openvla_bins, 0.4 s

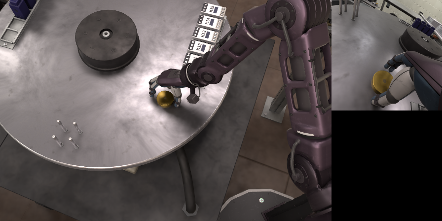R -3 -36 977, -13 58 81, -88 -44 17, 64, tips 13 1 105, 20 77 105, 5 78 105, -8 34 55, -18 33 50. Camera 892, 0 -41 -91

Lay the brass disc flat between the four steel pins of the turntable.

128 129 128 128 128 128 171 128 131 128 128 123 128 128 124 128 128 128 128 128 128 128
